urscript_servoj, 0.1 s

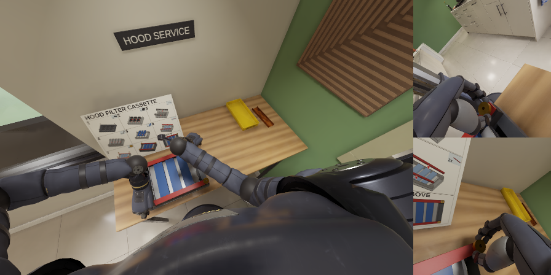R joints 13 -1 -41 93 -29 -96 77, 476 -55 88, 1 0 -100, 76 -65 0, 19, tips 15 29 124, 24 63 125, 6 65 125, -10 43 56, -22 42 51. L joints 64 41 -111 111 88 -83 -124, 260 204 87, 0 0 -100, 96 -26 0, 20, tips 14 -29 124, 24 -63 125, 6 -65 125, -10 -43 56, -22 -42 51. Torso joints 929. Base. Head -18 58. Camera 116 -20 745, 50 -17 -85, -31 -95 0
servoj([0.2252, -0.0195, -0.7225, 1.6211, -0.5114, -1.6805, 1.3438]) # right
rq_move(203) # right
set_thumb([0.015, 0.029, 0.124]) # right
set_index([0.024, 0.063, 0.125]) # right
set_middle([0.006, 0.065, 0.125]) # right
set_ring([-0.010, 0.043, 0.056]) # right
set_little([-0.022, 0.042, 0.051]) # right
servoj([1.1160, 0.7213, -1.9367, 1.9340, 1.5446, -1.4430, -2.1577]) # left
rq_move(202) # left
set_thumb([0.014, -0.029, 0.124]) # left
set_index([0.024, -0.063, 0.125]) # left
set_middle([0.006, -0.065, 0.125]) # left
set_ring([-0.010, -0.043, 0.056]) # left
set_little([-0.022, -0.042, 0.051]) # left
set_torso([0.929])
set_base([0.000, 0.000, 0.0000])
set_head([-0.3153, 1.0128])

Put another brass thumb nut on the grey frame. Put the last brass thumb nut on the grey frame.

servoj([0.2156, 0.0485, -0.7416, 1.6777, -0.4344, -1.6003, 1.2296]) # right
rq_move(199) # right
set_thumb([0.015, 0.027, 0.124]) # right
set_index([0.024, 0.064, 0.125]) # right
set_middle([0.006, 0.066, 0.125]) # right
set_ring([-0.010, 0.042, 0.056]) # right
set_little([-0.021, 0.042, 0.051]) # right
servoj([1.0952, 0.7671, -1.8996, 1.9258, 1.5836, -1.3927, -2.0852]) # left
rq_move(199) # left
set_thumb([0.014, -0.028, 0.124]) # left
set_index([0.024, -0.064, 0.125]) # left
set_middle([0.006, -0.066, 0.125]) # left
set_ring([-0.010, -0.043, 0.055]) # left
set_little([-0.021, -0.041, 0.052]) # left
set_base([0.000, 0.000, 0.0001])
set_head([-0.3181, 1.0112])
